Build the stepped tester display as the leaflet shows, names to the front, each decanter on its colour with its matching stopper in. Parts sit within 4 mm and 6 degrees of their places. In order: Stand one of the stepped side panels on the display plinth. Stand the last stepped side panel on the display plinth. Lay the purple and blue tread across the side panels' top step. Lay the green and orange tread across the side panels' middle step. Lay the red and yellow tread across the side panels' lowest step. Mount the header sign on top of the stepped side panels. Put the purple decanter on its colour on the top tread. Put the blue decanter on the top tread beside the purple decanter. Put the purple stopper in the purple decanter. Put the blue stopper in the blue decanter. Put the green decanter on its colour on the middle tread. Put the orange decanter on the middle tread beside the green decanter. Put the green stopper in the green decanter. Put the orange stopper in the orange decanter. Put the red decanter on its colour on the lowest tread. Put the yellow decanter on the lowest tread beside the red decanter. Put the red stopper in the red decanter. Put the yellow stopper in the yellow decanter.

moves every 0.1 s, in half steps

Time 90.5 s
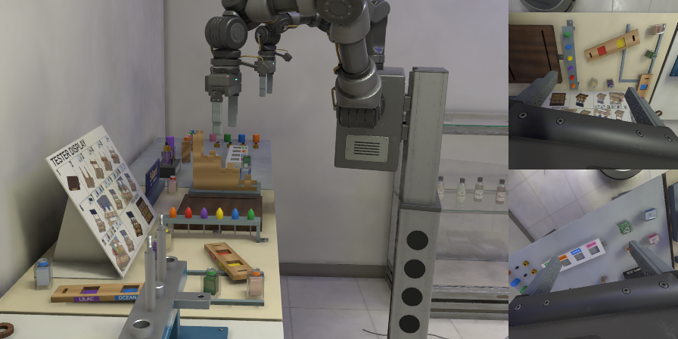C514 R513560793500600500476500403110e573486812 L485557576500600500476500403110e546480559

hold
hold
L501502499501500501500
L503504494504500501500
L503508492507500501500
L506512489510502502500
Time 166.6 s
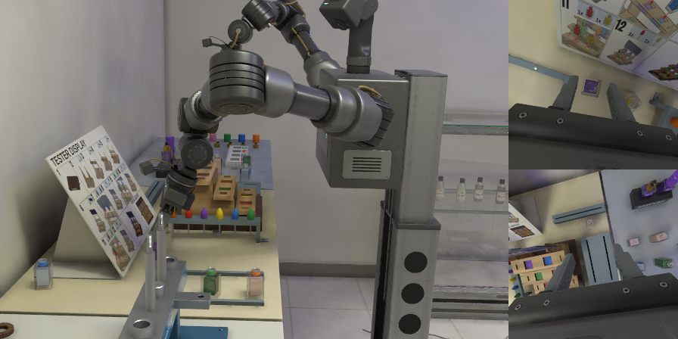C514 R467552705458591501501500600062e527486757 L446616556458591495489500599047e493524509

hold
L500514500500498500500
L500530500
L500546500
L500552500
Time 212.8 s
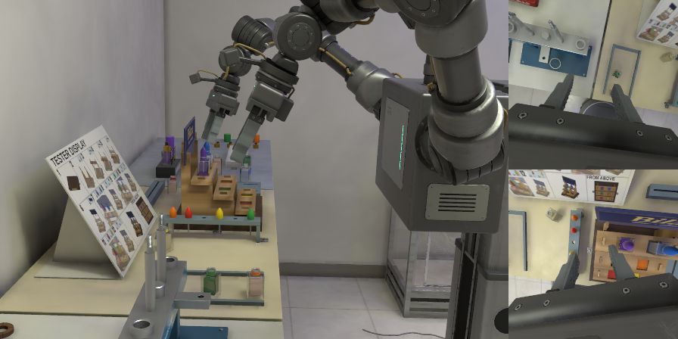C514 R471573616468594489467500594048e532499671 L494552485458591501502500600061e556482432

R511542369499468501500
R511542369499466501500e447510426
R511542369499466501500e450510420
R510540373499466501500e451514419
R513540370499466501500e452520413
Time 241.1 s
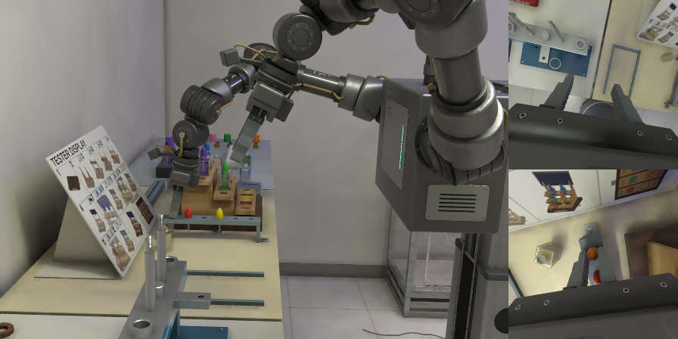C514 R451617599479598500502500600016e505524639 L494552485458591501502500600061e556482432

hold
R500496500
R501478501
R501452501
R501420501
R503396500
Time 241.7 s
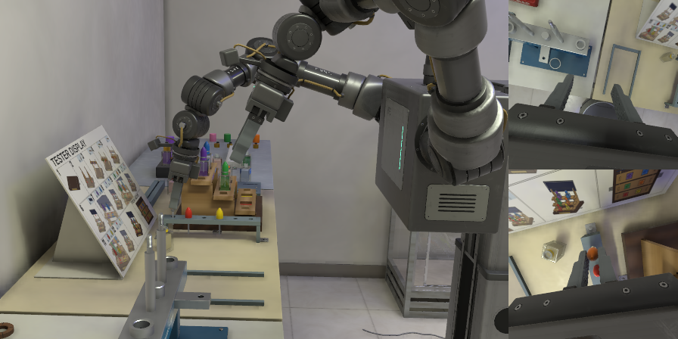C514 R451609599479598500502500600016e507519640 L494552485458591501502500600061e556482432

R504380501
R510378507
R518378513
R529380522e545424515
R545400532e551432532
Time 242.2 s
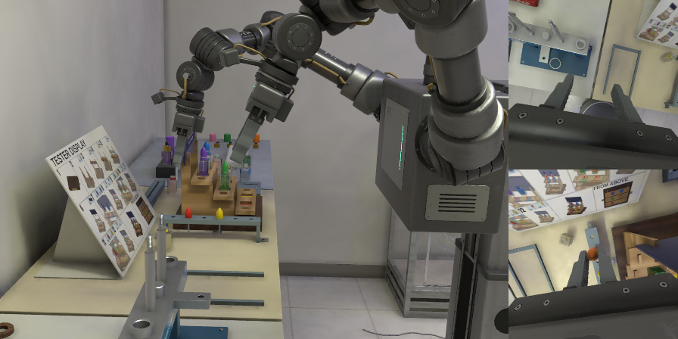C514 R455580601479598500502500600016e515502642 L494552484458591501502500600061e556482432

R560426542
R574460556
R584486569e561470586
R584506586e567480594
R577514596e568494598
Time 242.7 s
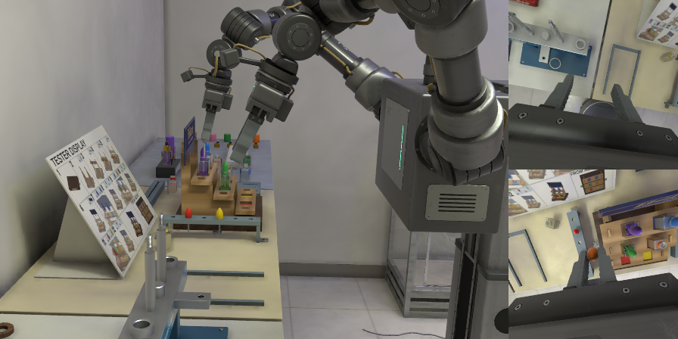C514 R472570616479598501502500600016e530492659 L494552485458591501502500600061e556482432

R561514608
R544514617
R525514621
R516516622
R507526602e540532558
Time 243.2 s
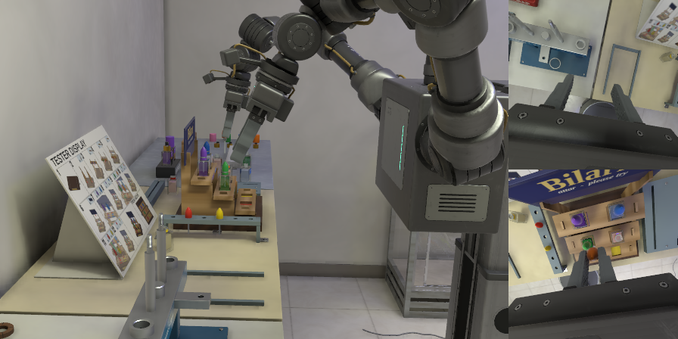C514 R482573644479598500502501600016e544498682 L494552485458591501502500600061e556482432

R506538578e528530543
R504544544
R503542520
R500526503e494524511
hold
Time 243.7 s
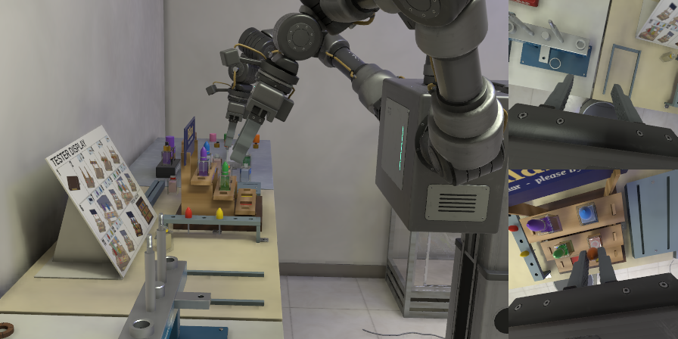C514 R483583655479598500502500600016e547505689 L494552485458591501502500600061e556482432

hold
hold
hold
R500500500
R499504501
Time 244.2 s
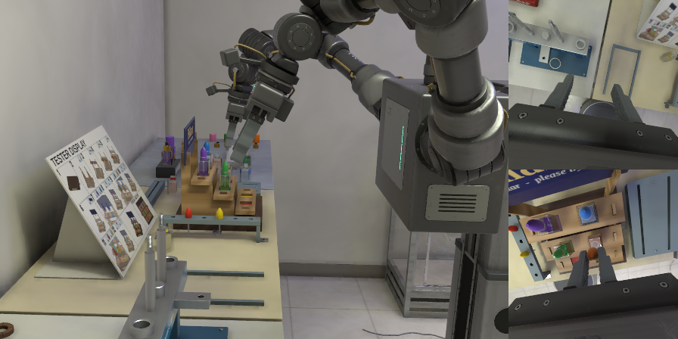C514 R483583655479598500502500600016e547506690 L494552485458591501502500600061e556482432

R497510503
R499520504499500499500
R500532503
R500542500
R500546500
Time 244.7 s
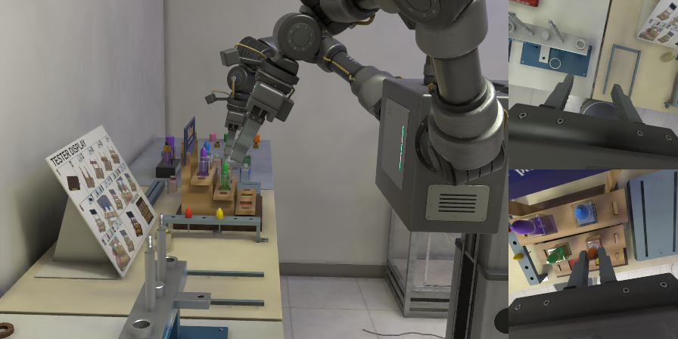C514 R483590656480598500502500600016e545509691 L494552485458591501502500600061e556482432

R500540500
R500530500
R500524500
R500522500
R500528500
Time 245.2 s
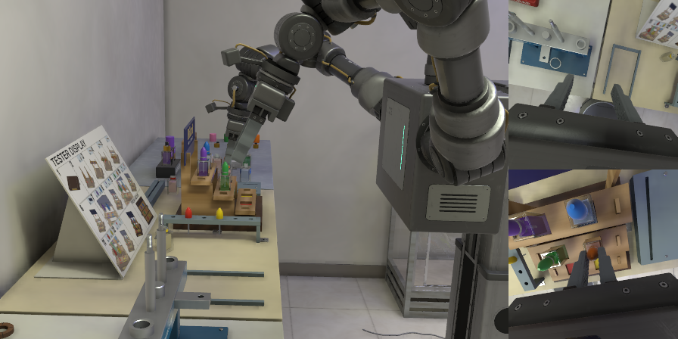C514 R483595655479598500502500600016e544513692 L494552484457590501502500600061e556482432

R500532503
R500530503
hold
hold
hold
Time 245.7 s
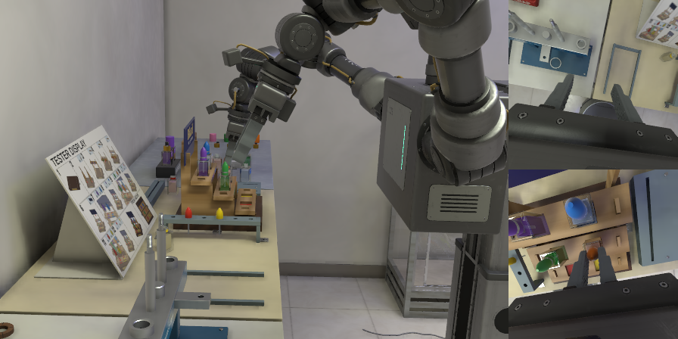C514 R483596655478597500502500600016e544514692 L495552484457590501502499600061e556482432

R501516504
R501504504500500494515e497490494
R500500503
hold
hold
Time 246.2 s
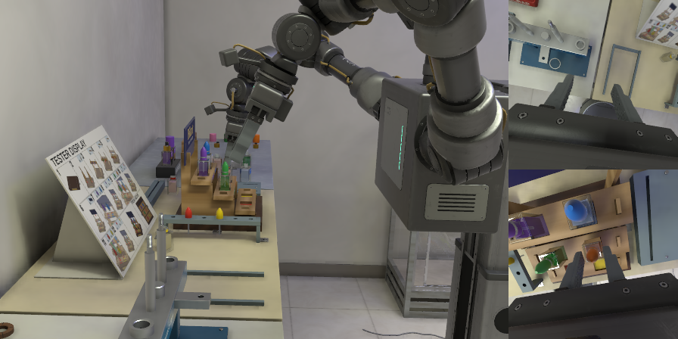C514 R483596656480598500502500600031e544512691 L494552485458591501502500600061e556482432

R501492499
R501474501
R497450506
R493424515499500501500
R488412531500500503516
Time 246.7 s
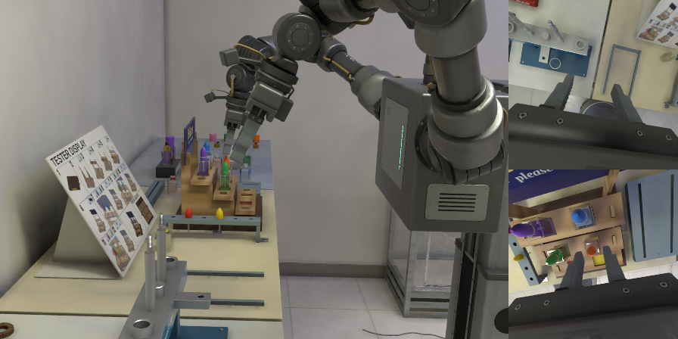C514 R482585658480598500502501600031e546509691 L494552485458591501502500600061e556482432

R481430552501502504500
R474466570501504504500e518494507
R462510590501504507500e513516516
R452540603500504508500e505532520
R439560604501504510500e490554521
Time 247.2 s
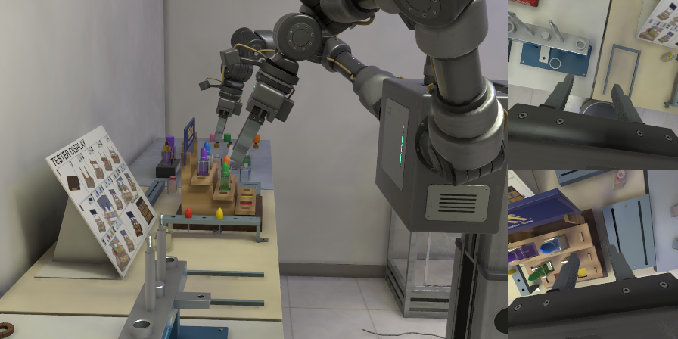C514 R473583678474597500504501600047e550509693 L494552485458591501502500600061e556482432

R428566595501506510500e469562511
R413566580503506511500e449566497
R400564567503506511500e437566481
R390564551503504511500e421564462
R388566542501504510500
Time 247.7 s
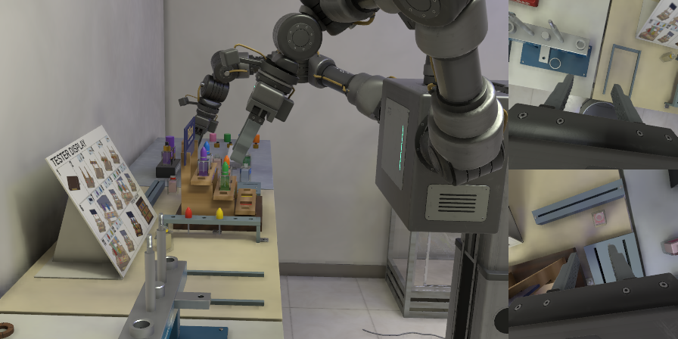C514 R450598695467594503509500600047e537524691 L494552485458591501502500600061e556482432

R398572533501504510500
R416576526503504509500
R450570515
R477556505
R494534500
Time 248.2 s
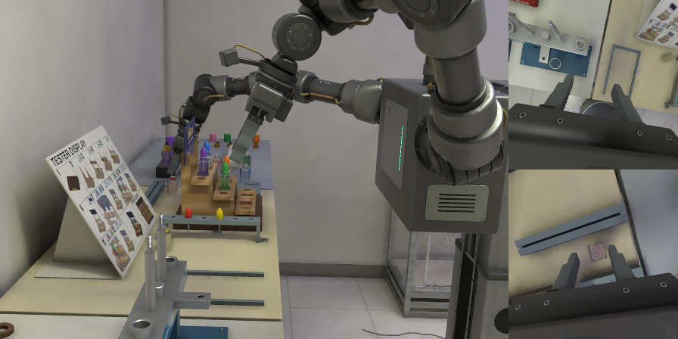C514 R436614700463593504511500599047e521538679 L494552485458591501502500600061e556482432

hold
hold
hold
hold
R496514504499496501500
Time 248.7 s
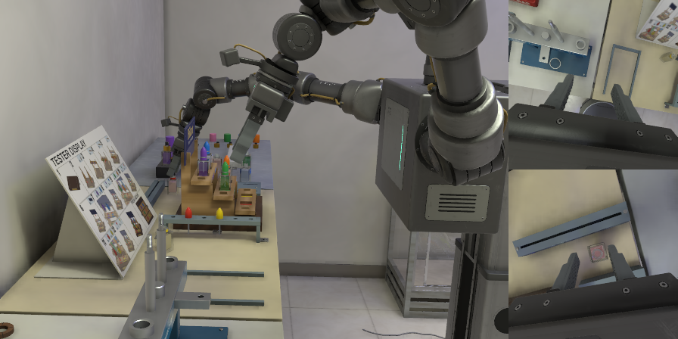C514 R436615700463593504511500599047e521539679 L494552485458591501502500600061e556482432

R494528508499492501500
R496546510
R499554504
R500548500
R499534499501500501460
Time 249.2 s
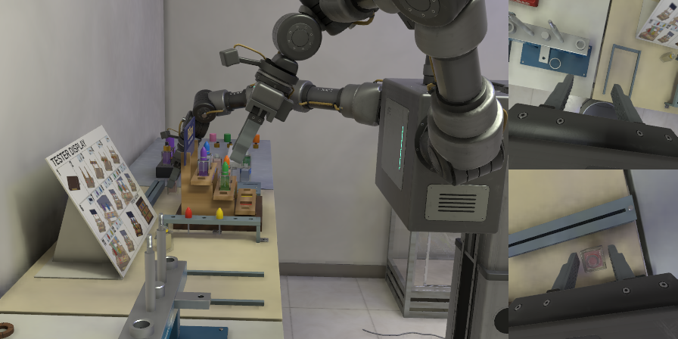C514 R435626701462593502507500600047e519546677 L494552485458591501502500600061e556482432

R500518500501500501460
R501508499500500500460
R500500500500500500463
hold
R500500500
R500496500
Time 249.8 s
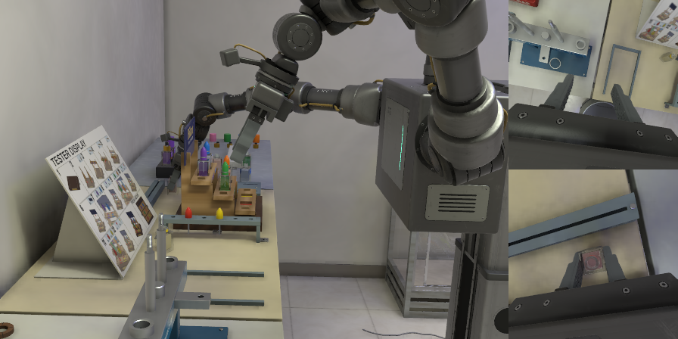C514 R435628701462593503507500600032e519548677 L494552485458591501502500600061e556482432

R504476499
R514454497
R543434492
R574428487500498500500
R599430481
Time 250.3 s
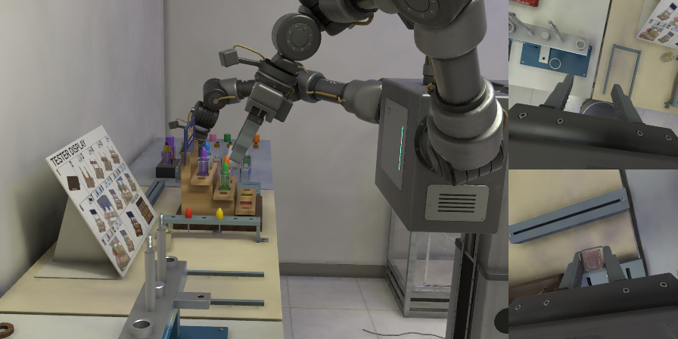C514 R445615699462592503507499600032e529538687 L494552484458591501502500600061e556482432

R615440477
R619448476499498499500e612468572
R621448472
R619450462
R615456449499498499500
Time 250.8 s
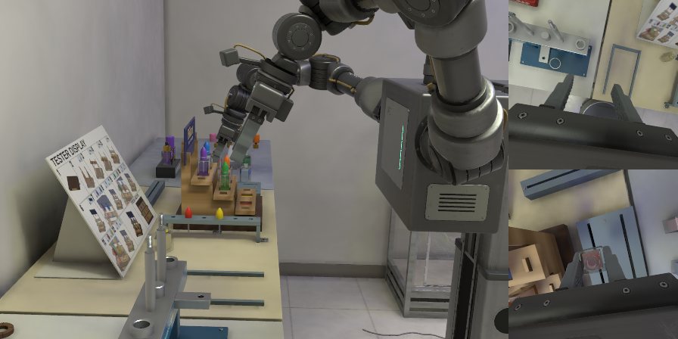C514 R473602692461592503506499600032e556531705 L494552485458591501502500600061e556482432

R605464433
R596474415500496497500
R576488398
R559500383e482478490
R541510376497498497500e454466475
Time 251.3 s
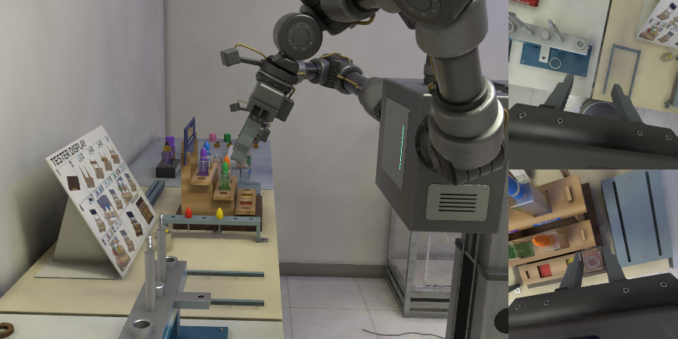C514 R493598669462592502504499600032e565531708 L494552485458591501502500600061e556482432

R528518369e427462462
R523524369499498499500e406460447
R519528373e395462432
R511536391499498499500e402476434
R504544415
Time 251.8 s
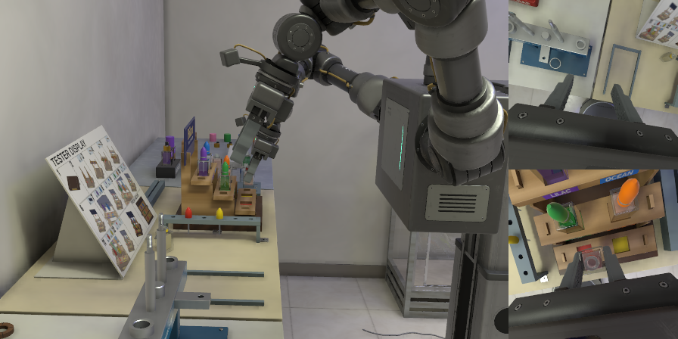C514 R497605640462593501502500600032e543522695 L494552484458591501502500600061e556482432

R495548452
R490546479
R492530497
hold
hold
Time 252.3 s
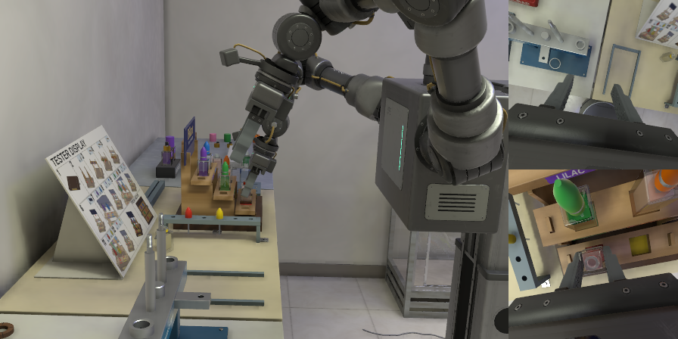C514 R496613636463593501502500600032e534526689 L494552485458591501502500600061e556482432

hold
R501498499
R500502500
R500504503
R500508503
